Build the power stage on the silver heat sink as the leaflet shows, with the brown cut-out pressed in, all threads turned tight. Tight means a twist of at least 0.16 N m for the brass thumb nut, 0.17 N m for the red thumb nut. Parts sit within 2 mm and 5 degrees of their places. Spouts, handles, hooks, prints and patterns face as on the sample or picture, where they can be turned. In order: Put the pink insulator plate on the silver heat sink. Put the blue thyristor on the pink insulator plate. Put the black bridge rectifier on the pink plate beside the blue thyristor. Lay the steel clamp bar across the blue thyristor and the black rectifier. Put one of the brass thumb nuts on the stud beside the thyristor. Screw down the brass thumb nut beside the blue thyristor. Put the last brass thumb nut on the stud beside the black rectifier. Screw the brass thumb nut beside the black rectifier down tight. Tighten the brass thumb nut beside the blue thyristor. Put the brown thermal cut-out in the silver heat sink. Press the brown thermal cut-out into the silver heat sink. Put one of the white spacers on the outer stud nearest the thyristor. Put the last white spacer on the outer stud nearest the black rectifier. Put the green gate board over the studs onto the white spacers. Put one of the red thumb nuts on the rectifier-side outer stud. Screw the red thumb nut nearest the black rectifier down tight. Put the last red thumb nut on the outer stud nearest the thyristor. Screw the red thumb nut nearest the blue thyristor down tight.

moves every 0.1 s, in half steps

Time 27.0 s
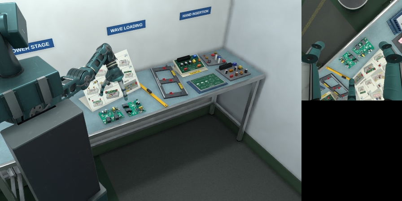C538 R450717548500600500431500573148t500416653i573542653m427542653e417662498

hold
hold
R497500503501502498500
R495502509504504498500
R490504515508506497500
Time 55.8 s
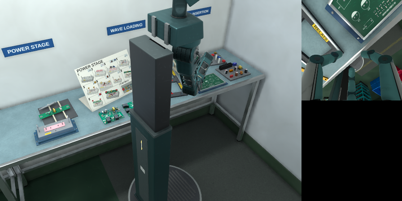C538 R581759628500600500563500423056t500464653i531518652m469518652e557717556

B569499488
B567499491
B564500492
B561500492
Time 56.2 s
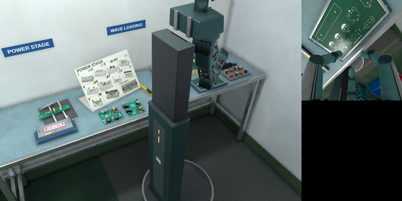C538 R608759642500600500561500421056t500464653i531518652m469518652e583717571

B558500492
B556499491
B553499492
B550500494
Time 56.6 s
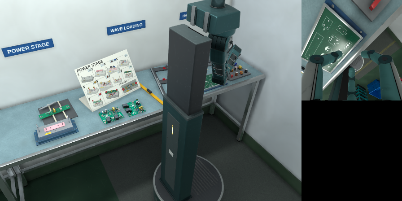C538 R631759652500600500559500419056t500464653i531518652m469518652e606717582

B547500495
B543500493
B539500493
B536500495
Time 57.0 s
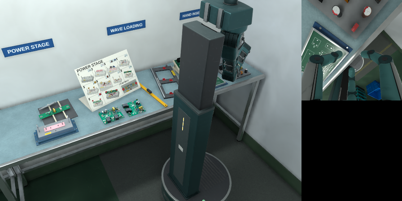C538 R649759660500600500558500418056t500464653i531518652m469518652e623717591

B532500495
B528500496
B523500496
B519500497
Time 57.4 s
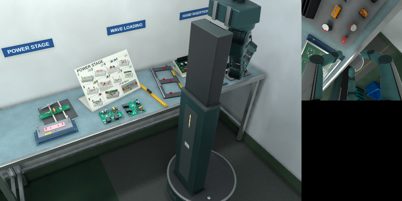C538 R661760665500600500557500418056t500464653i531518652m469518652e634717596

B515500498
B512500498
B507500499
B503500500
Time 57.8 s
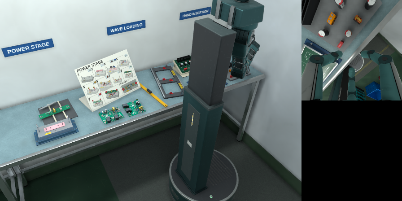C538 R665760667500600500556500417056t500464653i531518652m469518652e639717599

B504500506
B510500515
R500500500 B519500528
R503502503500498500500 B526501539
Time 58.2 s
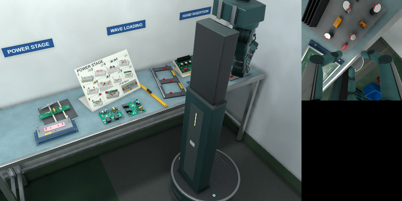C538 R663759672500600500561500421056t500464653i531518652m469518652e641717602

R503504505 B533501550
B539502558
B544502565
B548503571
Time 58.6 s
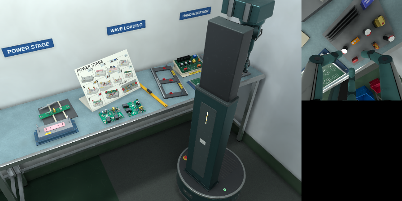C538 R657759689500600500573500431056t500464653i531518652m469518652e646717617

B551503575
B553504578
B553504579
B553504579
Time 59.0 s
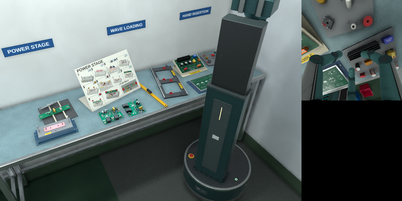C538 R642759714500600500588500453056t500464653i531518652m469518652e650717639

R497500500 B551504576
B549504572
B545503565
B540503557
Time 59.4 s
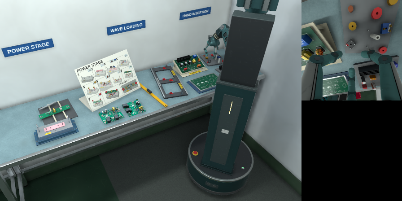C538 R625759731500600500596500472056t500464653i531518652m469518652e649717660

B534502550
B528502540
R500498497 B521501529
B514501519
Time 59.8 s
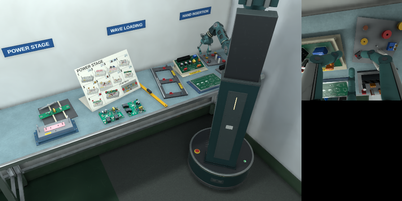C538 R615760739500600500599500483056t500464653i531518652m469518652e646717672

hold
R503498497
hold
hold
